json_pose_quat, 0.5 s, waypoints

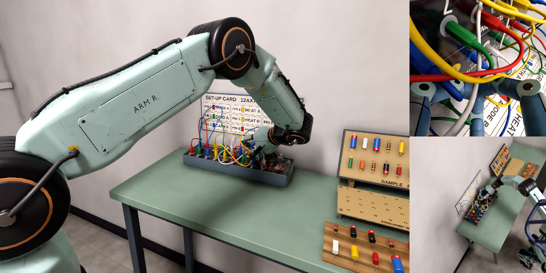R 658 57 92, 34 78 -52, 24 46 85, 0, tips 0 -8 130, 8 2 134, -7 3 133. Base. Camera -66 -344 428, 71 61 -34, 64 -76 -3
{"arm": {"position": [0.658, 0.057, 0.092], "rotation": [0.093, 0.192, 0.850, 0.481], "gripper": 0.000, "thumb": [0.000, -0.008, 0.130], "index": [0.008, 0.002, 0.134], "middle": [-0.007, 0.003, 0.133]}, "base": [0.000, 0.000, 0.000]}

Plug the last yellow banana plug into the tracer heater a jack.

{"arm": {"position": [0.657, 0.057, 0.090], "rotation": [0.079, 0.196, 0.890, 0.403], "gripper": 0.010, "thumb": [0.000, 0.004, 0.121], "index": [-0.015, -0.009, 0.112], "middle": [0.016, -0.009, 0.111]}}
